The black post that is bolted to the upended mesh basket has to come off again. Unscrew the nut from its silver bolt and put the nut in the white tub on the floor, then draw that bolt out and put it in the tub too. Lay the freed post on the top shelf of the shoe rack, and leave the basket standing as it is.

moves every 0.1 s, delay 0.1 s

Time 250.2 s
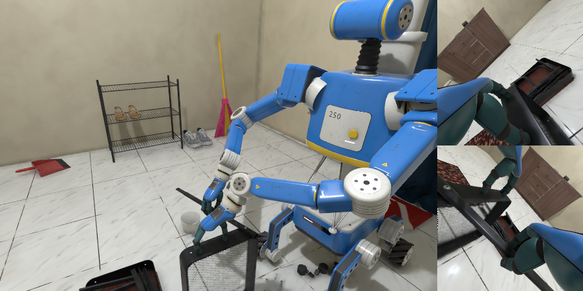C523 R493659453500600500426500432006t515536624i521558626m504558625e529591549 L493651405499600500588501547079t515500624i521407626m504407625e589586379

R496500494500495500500
R482500476501479499500
R470498458501464499500
R468495449500460500500t501501500
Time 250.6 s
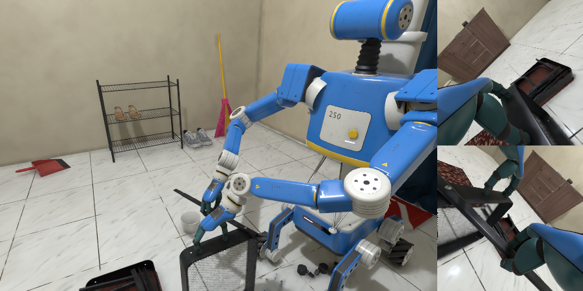C523 R491660450500600500434500425008t515535624i521558626m504558625e526590546 L493651405499600500588501547079t515500624i521407626m504406625e589586379

R475495450499463500500
R482495452499466500500
R489496455499469501500
R496495467499477500500t500501500
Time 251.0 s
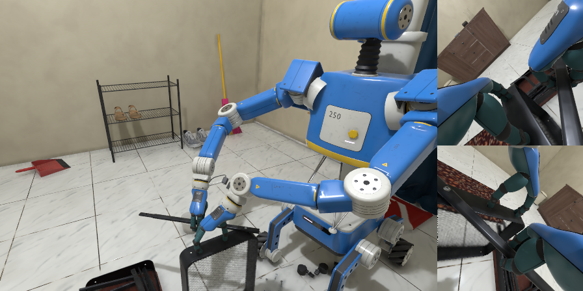C523 R481659431500600501478501402007t515535624i521558626m504558625e512581526 L493651405499600500588501547079t515500624i521407626m504407625e589586379

R500491486499491500500
R501490510500507500500
R505494532501521500500
R511498545500530500500i500499499e510493552
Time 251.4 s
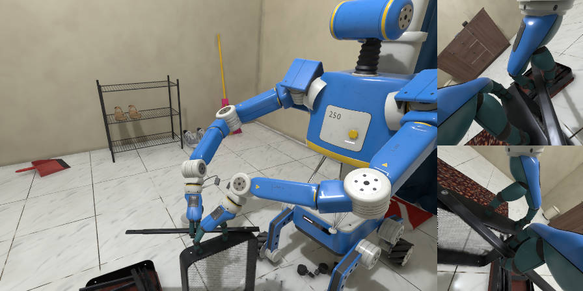C523 R480656424500600500494500400008t515536625i521559626m504558625e511581519 L493651405499600500588501547079t515500624i521407626m504407625e589586379

R518499548500534500500e524511557
R524499549500537500500i500498499e534522555
R532500550500542500500e541528551
R542499549500546500500e549534544
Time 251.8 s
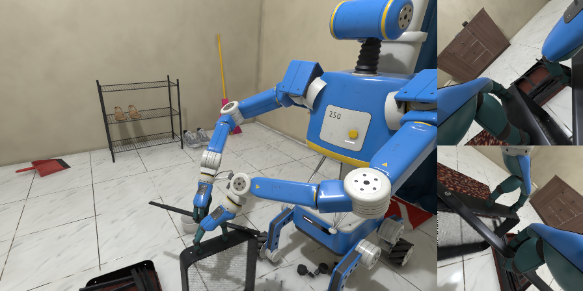C523 R486656442500600500453501412008t515535625i521559625m504558625e518583539 L493651405499600500588501547079t515500624i521407626m504407625e589586379

R552499544500548500500t499501499
R557499537500548500500i499498499
R553499525500542501500t500502499
R544500515501533500500i499498500
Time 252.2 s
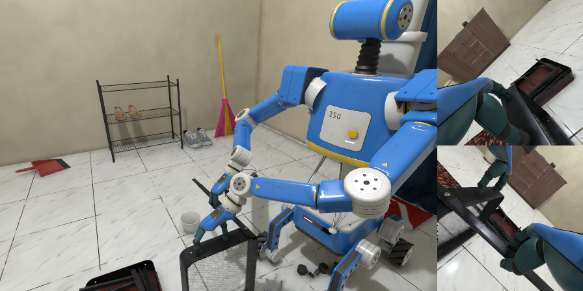C523 R504656459501600499411500455008t515535624i521558625m504558625e537596553 L493651405499600500588501547079t515500624i521407626m504407625e589586379

R523507506i500498500
R503516501502502500500
R480514494501486500500t500503500e484487501
R463506487501473500500t500503500e468473503
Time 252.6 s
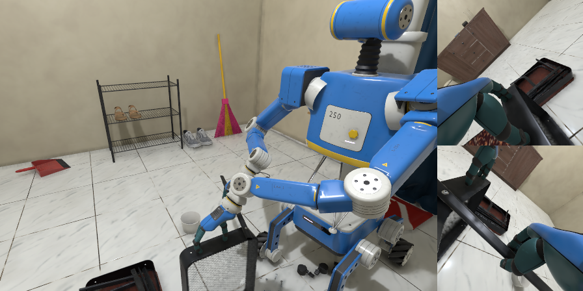C523 R514658463500600499402500482008t515535624i521558625m504558625e547606552 L493651405499600500588501547079t515500624i521407626m504407625e589586379

R451499477500463499500t500502500i500501500e455463497
R447498468500457499500
R448496458500454499500
R453495451499453500500
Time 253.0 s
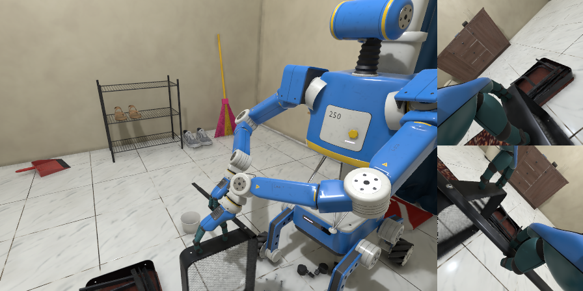C523 R498660456500600501419501442005t515537624i521557625m504558625e532594550 L493651405499600500588501547079t515500624i521407626m504407625e589586379

R463494448498457500500
R473495450498462500500t500499500
R481495452499466500500
R487495455499469501500
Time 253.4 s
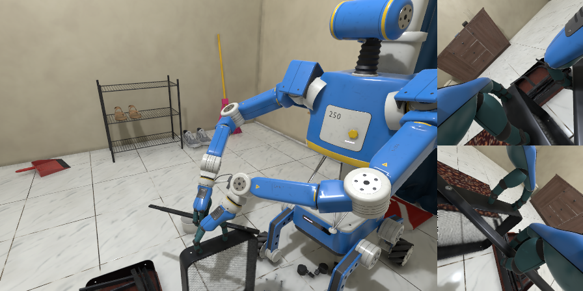C523 R483659437501600500464501407006t515537624i521557625m504558625e515582533 L493651405499600500588501547079t515500624i521407626m504407625e589586379

R492495459499473501500
R498493478
R500490500500500500500
R503492525501516500500
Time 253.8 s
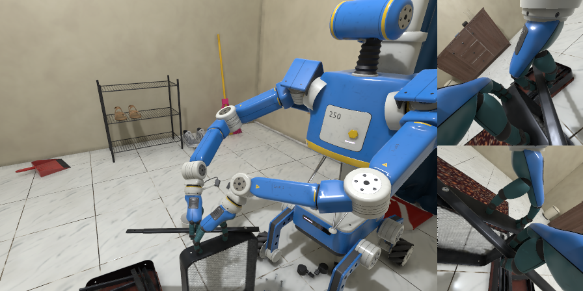C523 R480657422500600500497500400007t515536624i521557625m504558625e511581517 L493651405499600500588501547079t515500624i521407626m504407625e589586379

R508496540500527500500
R516499548500533499500e519505557
R522499548499536499500e531521557
R529500550500540500500e540528554
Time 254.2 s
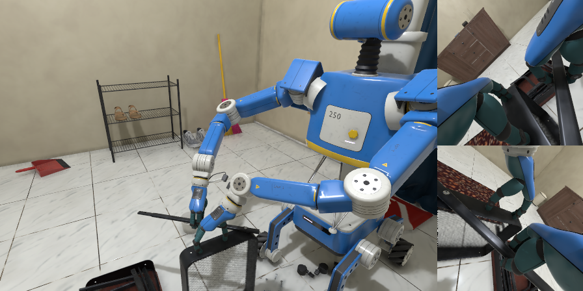C523 R482656435500600500469500405008t515535624i521558625m504558625e513578532 L493651405499600500588501547079t515500624i521407626m504407625e589586379

R538499550500544501500i501499500e546531547
R548499546500547500500e552537537
R556499540500549500500
R554499530501545500500t501502500i500498500
